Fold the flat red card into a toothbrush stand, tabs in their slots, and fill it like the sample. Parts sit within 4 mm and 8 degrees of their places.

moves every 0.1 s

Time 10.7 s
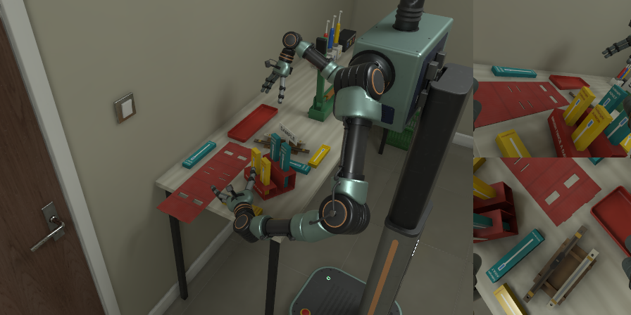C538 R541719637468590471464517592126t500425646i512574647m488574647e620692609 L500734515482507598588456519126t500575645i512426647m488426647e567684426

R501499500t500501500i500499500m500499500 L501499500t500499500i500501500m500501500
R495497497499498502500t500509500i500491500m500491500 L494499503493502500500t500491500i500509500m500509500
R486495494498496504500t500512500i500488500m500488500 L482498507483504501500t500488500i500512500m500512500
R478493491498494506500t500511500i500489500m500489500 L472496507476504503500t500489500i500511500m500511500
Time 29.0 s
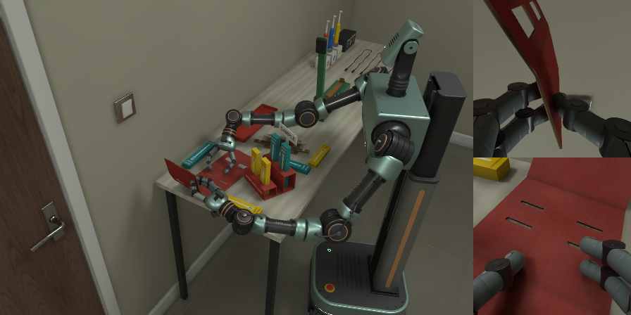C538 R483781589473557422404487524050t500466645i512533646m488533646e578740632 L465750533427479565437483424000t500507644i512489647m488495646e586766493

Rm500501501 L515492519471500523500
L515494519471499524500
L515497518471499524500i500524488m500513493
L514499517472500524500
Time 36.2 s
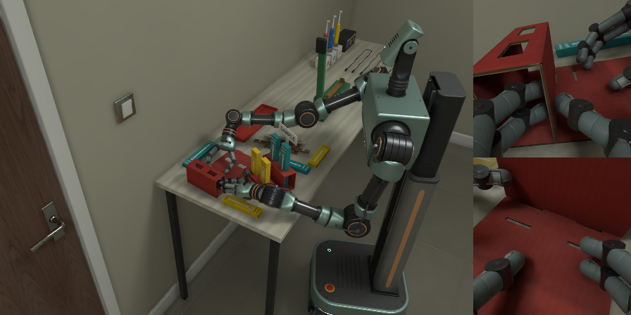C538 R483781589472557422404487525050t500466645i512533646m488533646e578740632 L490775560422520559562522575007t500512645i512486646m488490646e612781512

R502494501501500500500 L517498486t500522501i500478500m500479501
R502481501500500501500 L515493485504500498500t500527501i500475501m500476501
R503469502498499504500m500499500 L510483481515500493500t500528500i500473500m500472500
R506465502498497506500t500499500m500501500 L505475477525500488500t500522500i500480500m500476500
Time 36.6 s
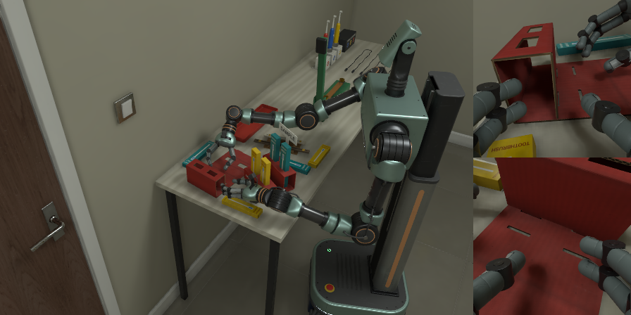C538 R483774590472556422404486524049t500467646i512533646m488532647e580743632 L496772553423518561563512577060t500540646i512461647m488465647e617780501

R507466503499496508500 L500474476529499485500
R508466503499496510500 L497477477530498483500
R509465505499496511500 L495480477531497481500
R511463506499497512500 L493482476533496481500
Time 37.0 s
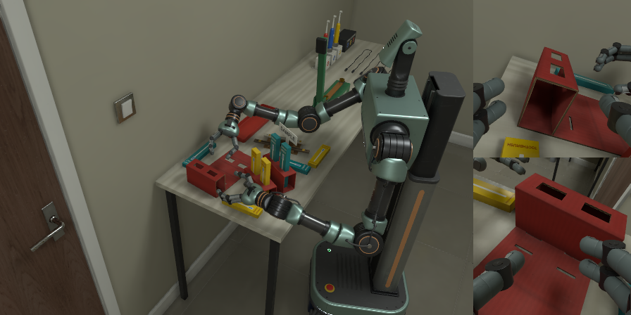C538 R486760591469551420406473519050t500466646i512533646m488533647e582747632 L495762543425509565558463572087t500553646i512449647m488449647e614775485

R512463506500498513500 L492484475533495481500i500499500
R513463506500498513500 L490486474533494482500
R513464506500498512500 L489487473533493483500
R513465506500499512500 L488488472533491485500
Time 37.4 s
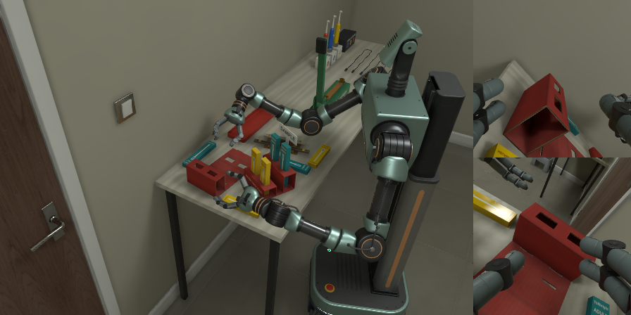C538 R490744593462545419412456517050t500466646i512533646m488533647e585751633 L490756532421499561537419546087t500553646i512448647m488449647e612770476

R514464506500499513500 L486490470533490486500
R516464506501500513500 L486490469531488489500
R516465506501500513500 L487491468528486494500
R516466506500501513500 L488492468525485497500
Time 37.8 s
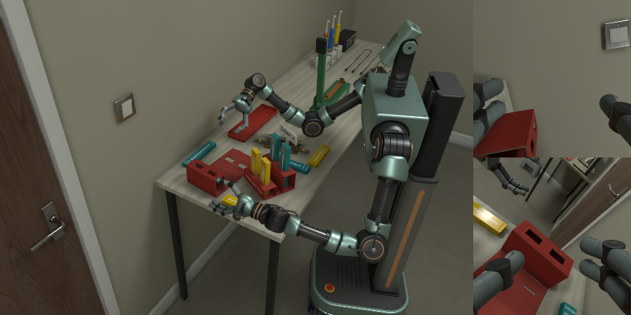C538 R496729596454538420422440516050t500466646i512533646m488533647e587753633 L484751518411488544518402509088t500553646i512448647m488449647e612768473

R516464506500501513500 L489493468523484499500
R517465506501501513500 L490493468522483501500
R517466506501502513500 L491494466523483502500
R518466506501502513500 L492494465525483503500
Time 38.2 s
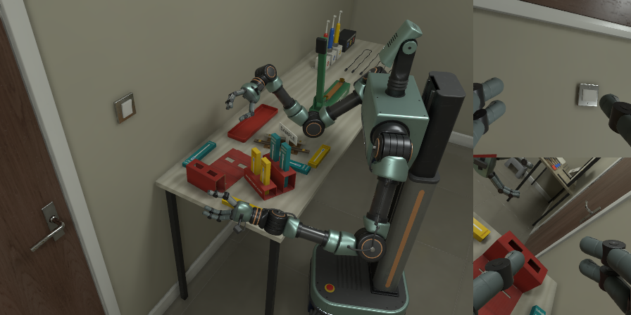C538 R503714598446529421435426517050t500466646i512533646m488533647e588755634 L478749503404477516519404479088t500553646i512448647m488449647e612770476

R519466506501502513500 L494494463528484504500
R519466506501502513500 L495496462531485505500
R519466506501503513500 L495495462534487506500
R519466506501503514500 L495496463536489507500
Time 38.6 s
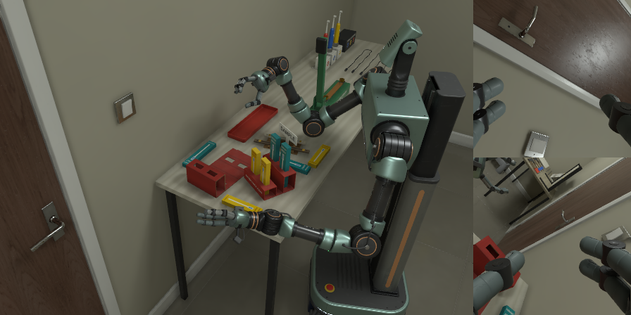C538 R509701600439521424449415517050t500466646i512533646m488533647e588755636 L476747488405471487531420449088t500553646i512448647m488449647e609772481

R519468506500503513500 L496497464536490508500
R520467506500503513500 L497498464537490509500
R521467506501503513500 L497498465537491510500
R521467506501504514500 L497499465536491510500
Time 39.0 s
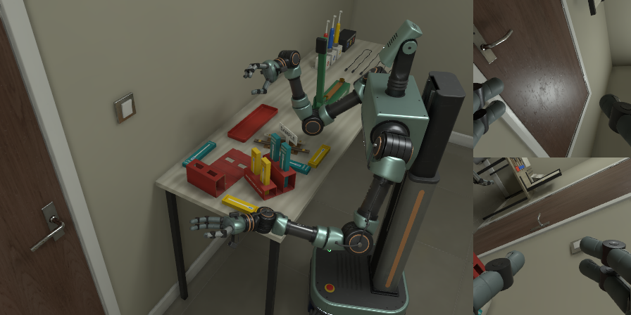C538 R517688603432510427467407518050t500466646i512533646m488533647e588754639 L474747471412475459548460422088t500553646i512448647m488449647e603771483

R521467505500504514500 L498499465536491511500
R521468505500504513500 L498499466535491512500
R521468506501504513500 L498500467534491513500
R522469506501504513500 L499499466535490514500
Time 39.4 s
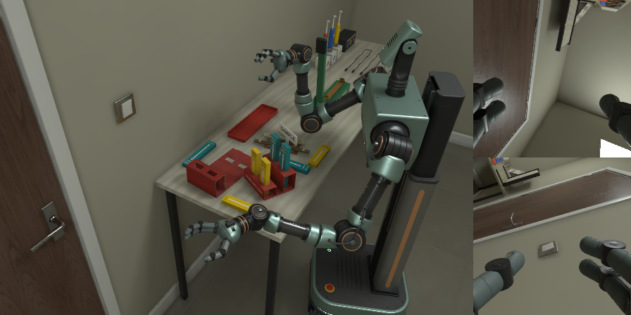C538 R526672605427495432490402518050t500466646i512533646m488533647e586752641 L472747454423490437561519423088t500553646i512448647m488449647e595767482

R521470506500504513500 L499499466535489514500
R519473505500504512500 L500500467533489514500
R518477505500504510500 L500500468533489515500
R517478504500503509500 L501500468533488515500
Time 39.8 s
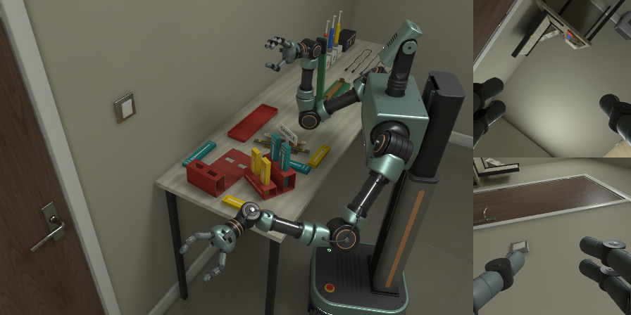C538 R534660607425483436507402518050t500466646i512533646m488533647e585749644 L472749439435510425562564454088t500553646i512448647m488449647e588761479

R516479504500503509500 L502500468533486516500
R514482504500503508500 L503500469533486516500
R508490503 L503500470532485515500
R504496501500500502500 L504499470532485515500
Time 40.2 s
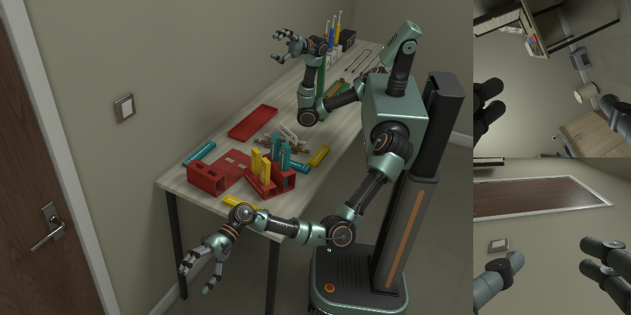C538 R539653608425475439518403517050t500466646i512533646m488533647e583747645 L473750425446533423548587504088t500553646i512448647m488449647e581752473

L505499471532484516500
R501500501 L506499472532483516500
L507499474531483515500
L508498476530482515500
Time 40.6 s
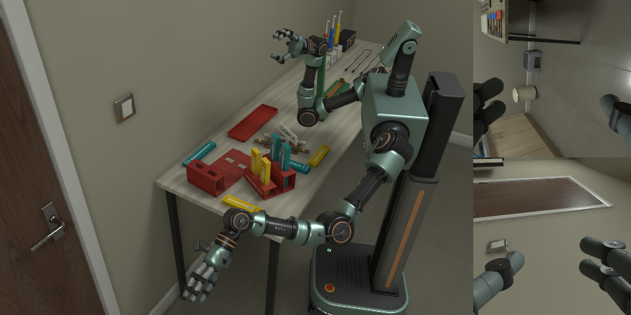C538 R539653608425475439519403517050t500466646i512533646m488533647e583747645 L475751413453556432521582553088t500553646i512448647m488449647e577741467

L509497477530481515500
L510497479528482515500
L510497482525484513500
L509497484522485512500
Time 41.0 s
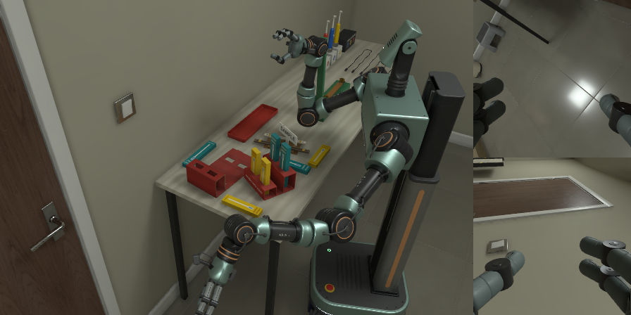C538 R539653608425475439518403517050t500466646i512533646m488533647e583747645 L478751404456572447487554583088t500553646i512448647m488449647e576731462

L508497487520486510500
L508496488519487510500
L509496489519487510500
L510496489519487509500
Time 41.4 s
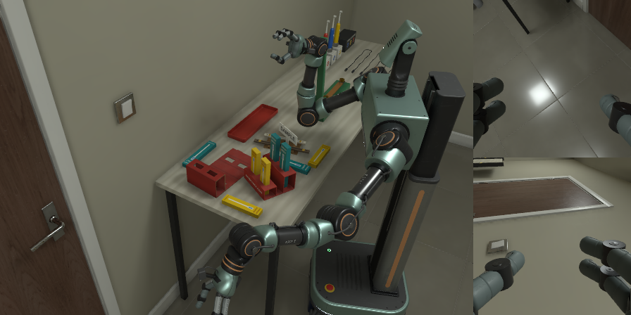C538 R539653608425475439518403517050t500466646i512533646m488533647e583747646 L481751399454579460464524590088t500553646i512448647m488449647e576725459

L510496489519486509500
L509497492516488508500
L505497497509493505500
hold
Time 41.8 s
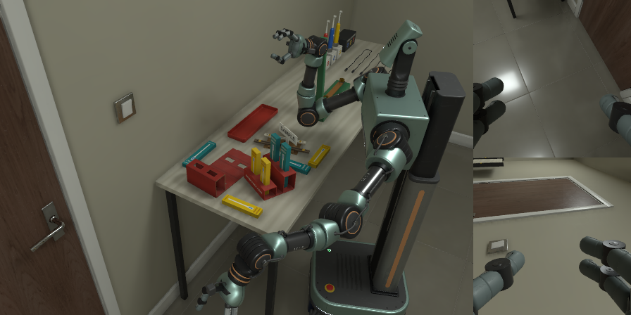C538 R539653608425475439518403517050t500466646i512533646m488533647e583747646 L484750395451582470448500585088t500553646i512448647m488449647e577720457

hold
L502499501
hold
hold
L503498500
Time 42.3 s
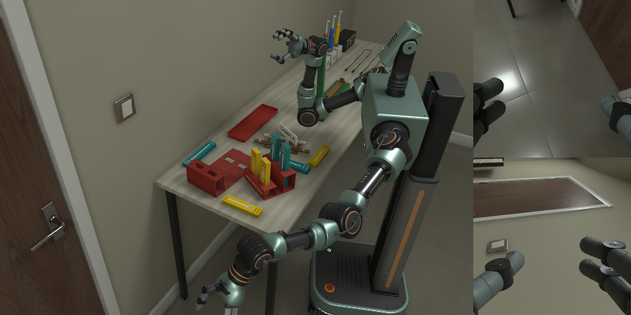C538 R539653608425475439518403517050t500466646i512533646m488533647e583747646 L484750395451582470448500585088t500553646i512448647m488449647e577720457

hold
hold
hold
B499500499
B496502494
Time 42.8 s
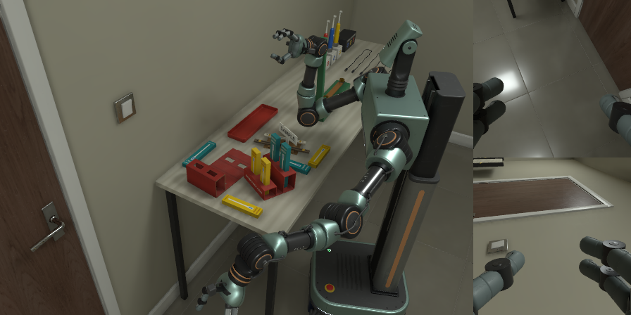C538 R539653608425475439518403517050t500466646i512533646m488533647e584747646 L484750395451582470448500585088t500553646i512448647m488449647e577720456

B491504486
B486507477
B481510469
B476513460
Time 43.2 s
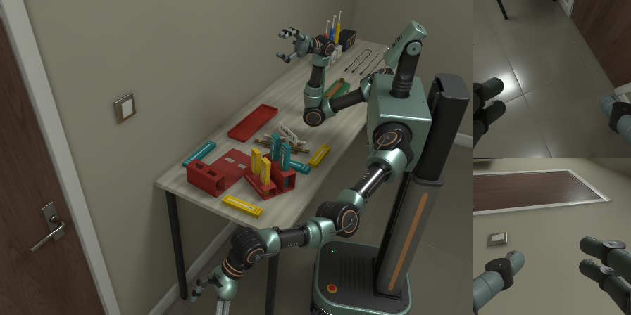C538 R546654612421475443519403516050t500466646i512533646m488533647e593747646 L478750403449582474454500589088t500553646i512448647m488449647e575720458

B471515454
B467517446
B464520440
B461522435
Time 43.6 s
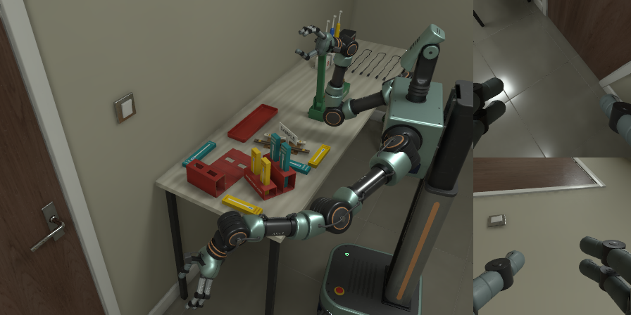C538 R566653619414475456522403513050t500466646i512533646m488533647e617747645 L466750423445582482468500595088t500553646i512448647m488449647e570720462

B457523430
B454525424
B452527420
B452528419
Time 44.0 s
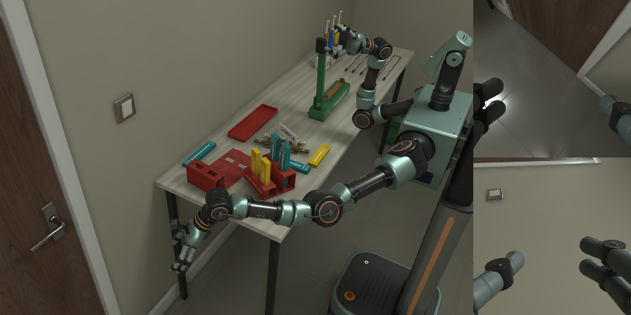C538 R595653623406475476524403508050t500466646i512533646m488533647e651747638 L455750453443582494489500599088t500553646i512448647m488449647e565720469

B450529416
B449529415
B449529415
B450529416
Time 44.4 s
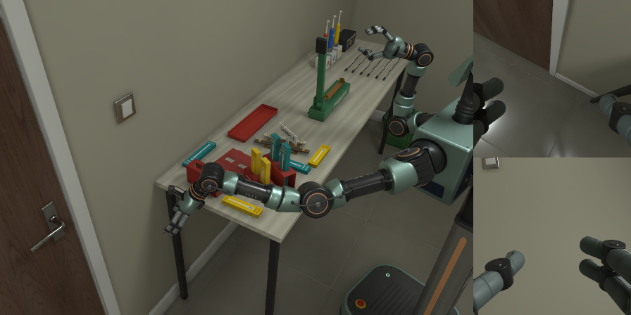C538 R624654621403475497525403502050t500466646i512533646m488533647e686747620 L450750486443582507511500599088t500553646i512448647m488449647e560720478

B452527419
B453527421
B455525424
B457524428
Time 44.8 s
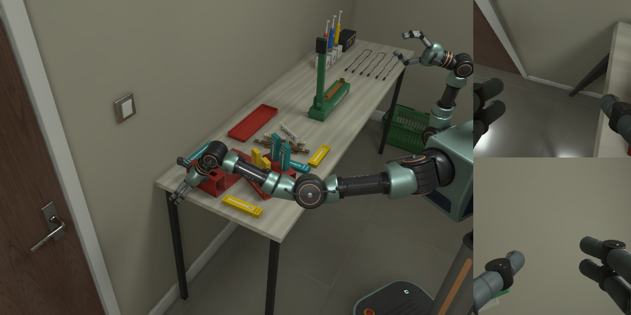C538 R654653611405475520525403496050t500466646i512533646m488533647e714747596 L453750521446582520535500594088t500553646i512448647m488449647e559720488

B460522434
B462521438
B467518445
B472515453
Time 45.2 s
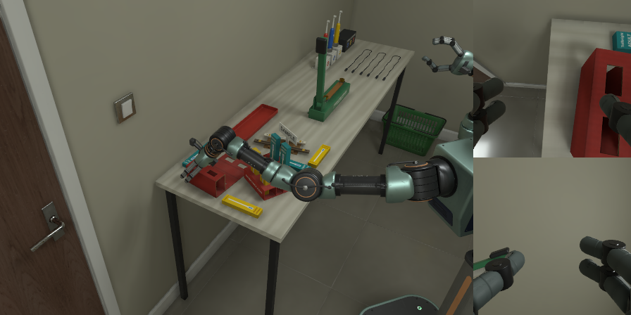C538 R678653596412475540524403491050t500466646i512533646m488533647e731747573 L463750551452582531554500584088t500553646i512448647m488449647e559720495

B476512460
B480510468
B485507476
B490505484
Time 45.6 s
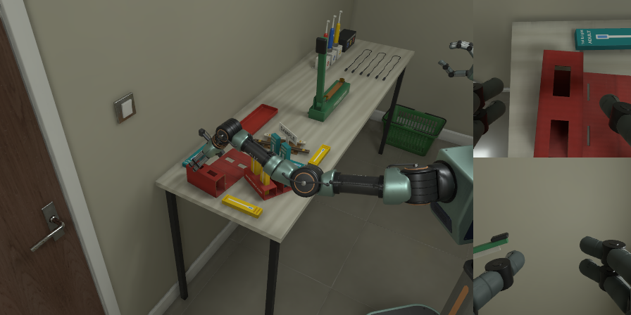C538 R689654588416475549523403489050t500466646i512533646m488533647e739747559 L470750565455582536562500579088t500553646i512448647m488449647e559720499

B496502493
hold
L502499500
hold
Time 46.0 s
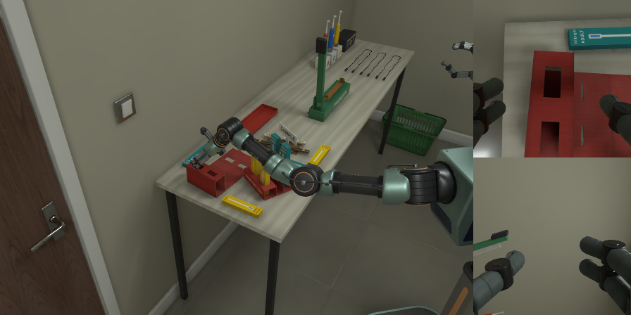C538 R690654587417475550522403488050t500466646i512533646m488533647e740747558 L471750567456582536563500578088t500553646i512448647m488449647e560720500

hold
hold
hold
hold
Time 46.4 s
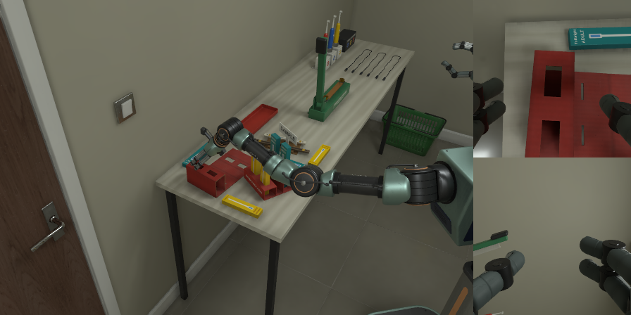C538 R690653587417475550522403488050t500466646i512533646m488533647e740747558 L471750566455582536563500578088t500553646i512448647m488449647e559720499

hold
L499497502502501501500
L498498505503501502500
L500512503500501501500
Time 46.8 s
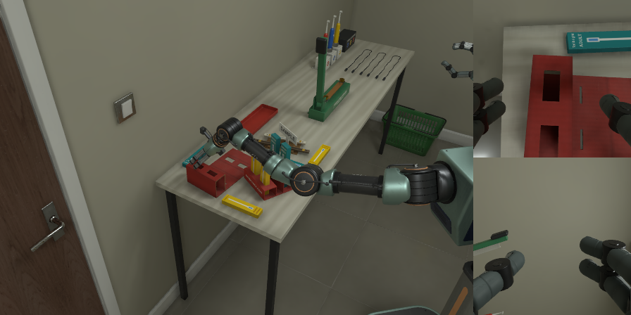C538 R690653587417475550522403488050t500466646i512533646m488533647e740747558 L470749567455581538563499577088t500553646i512448647m488449647e560720500

L503526500497500499500
L503521498
L502507498
hold
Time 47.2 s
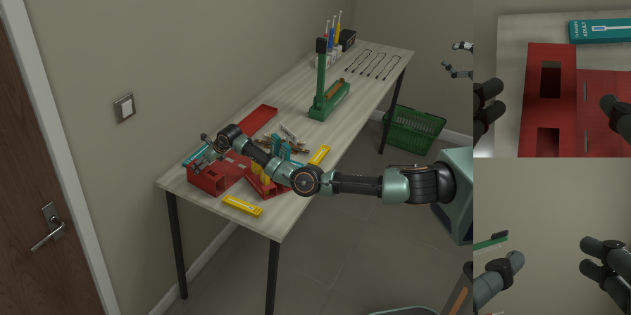C538 R690654587417475550522403489050t500466646i512533646m488533647e740747558 L470758568456582536564500577088t500553646i512448647m488449647e560722501

hold
L502498499
hold
L502503499t500495500i500504500m500504500
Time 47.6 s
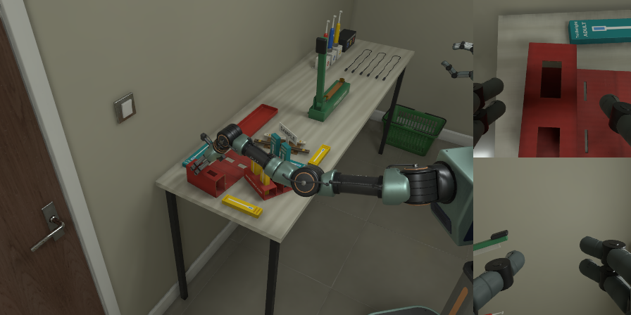C538 R690653587417475550522403488050t500466646i512533646m488533647e740747558 L470757568456582536564500577088t500553646i512448647m488449647e560722501

L501511499
L501516499t500495500i500505500
L502515499i500505500m500504500
L502511499i500505500m500504500
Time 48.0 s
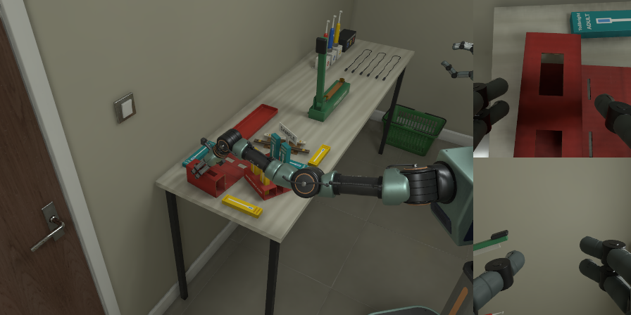C538 R690653587417475550522403488050t500466646i512533646m488533647e740747558 L470764568456582536564500577078t500548646i512453647m488452647e561724501

L502510498t500499500i500505500m500504500
L502508498t500498500i500505500m500504500
Lt500497500i500505500m500504500
Lt500497500i500505500m500504500
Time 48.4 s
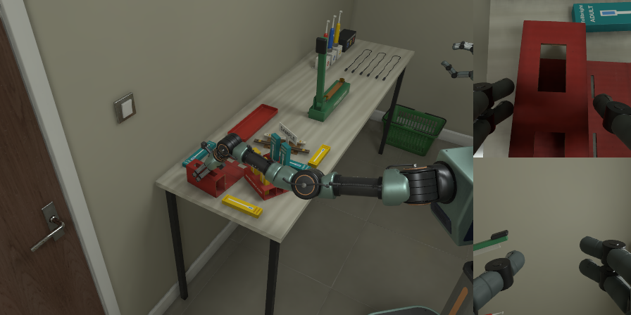C538 R690653587417475550522403488050t500466646i512533646m488533647e740747558 L470767568456582536564500577072t500546646i512459647m488457647e561725501

Lt500497500i500505500m500505500
Lt500496500i500505500m500505500
Lt500495500i500505500m500505500
Lt500495500i500505500m500505500
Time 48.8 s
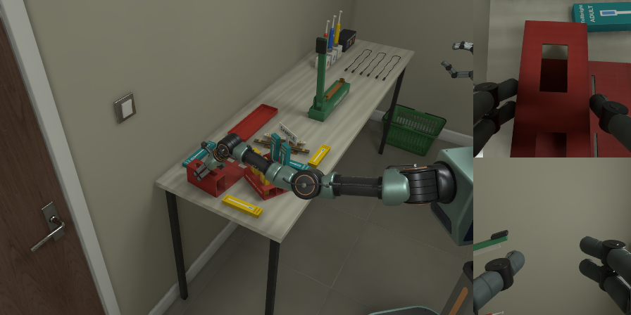C538 R690653587417475550522403488050t500466646i512533646m488533647e740747558 L470767568456582536564500577062t500542646i512464647m488462647e561725501

Lt500495500i500505500m500505500
Lt500495500i500505500m500505500
Lt500500499i500501500m500505500
Lt500499500m500501500
Lt500495499i500504499m500503499
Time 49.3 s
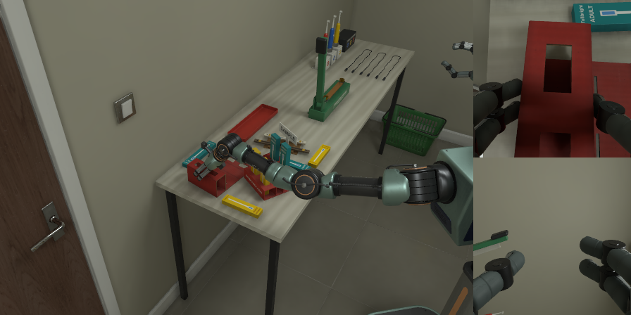C538 R690653587417475550522403488050t500466646i512533646m488533647e740747558 L470767568456582536564500577055t500539645i512467647m488467647e561725501

Lt500490499i500506499m500505499
L502497500t500488498i500508498m500508498
hold
Li500509498m500508498
hold
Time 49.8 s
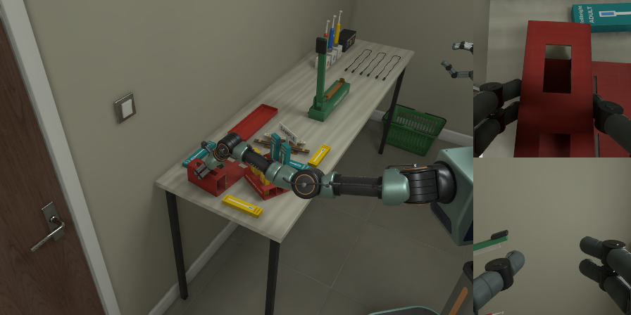C538 R690653587417475550522403488050t500466646i512533646m488533647e740747558 L470767568456582536564500577053t500538645i512468646m488467646e561725501

hold
L502489499
L502479499
L502472498
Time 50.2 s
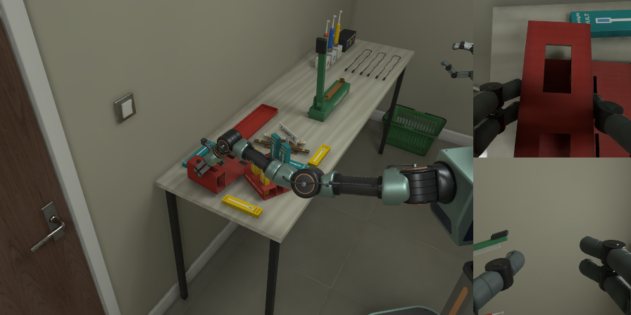C538 R690653587417475550522403488050t500466646i512533646m488533647e740747558 L470763568456582536564500577053t500538645i512468646m488467646e561724501

L502469498
L502461499
L502453499
L504447501
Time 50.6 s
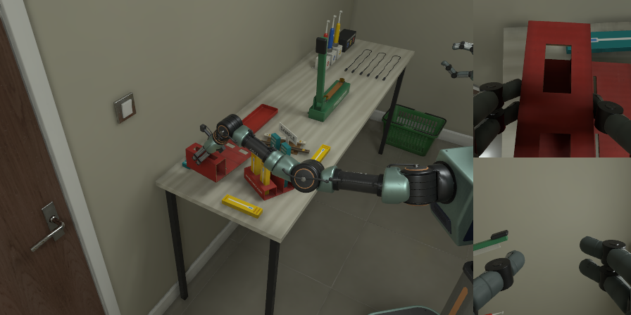C538 R690653587417475550522403488050t500466646i512533646m488533647e740747558 L470745568456582536564500577053t500538645i512468646m488467646e560718502

L507449505
L516459517
L524470529
L530484537500501500500
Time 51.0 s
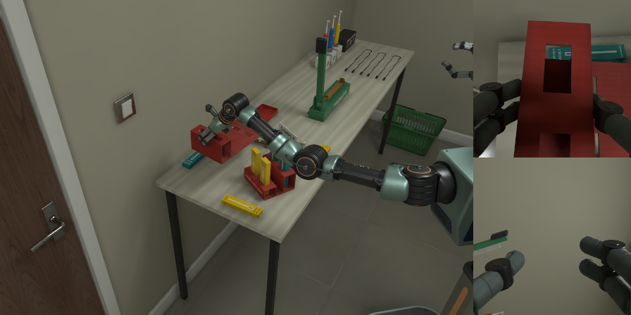C538 R690653587417475550522403488050t500466646i512533646m488533647e740747558 L476731575456582536564500577053t500538645i512468646m488467646e562710510

L533493540
L535498541500501500500
L534498540
L534498540501501500500
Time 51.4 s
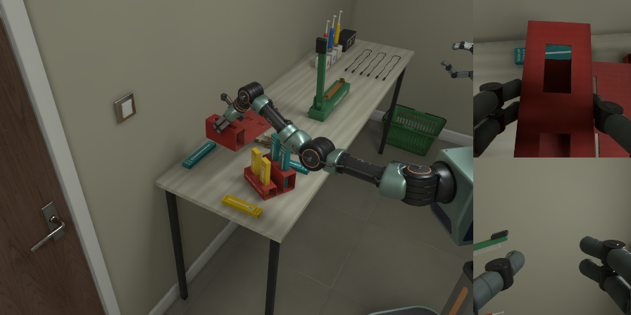C538 R690653587417475550522403488050t500466646i512533646m488533647e740747558 L491729595456582537565500576053t500538645i512468646m488467646e569710521

L535498540
L536499537500501500500
L538499535
L542500531500501500500
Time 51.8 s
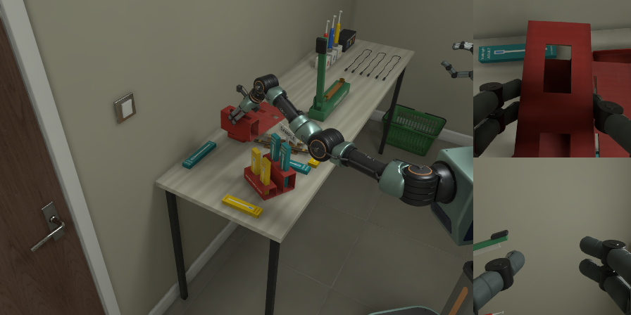C538 R690653587417475550522403488050t500466646i512533646m488533647e740747558 L506730612457582537566500576053t500538645i512468646m488467646e578708530

L546501527501501500500
L548503520501501500500
L549503514500501500500
L553504508
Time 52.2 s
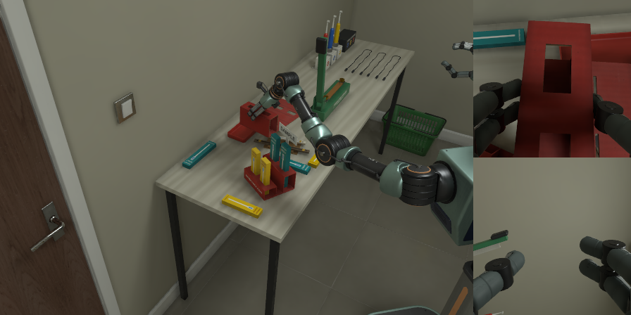C538 R690653587417475550522403488050t500466646i512533646m488533647e739747558 L527731620457582538567500575053t500538645i512468646m488467646e586717535

L552504502500501499500
L553505497
L552505493
L552506490
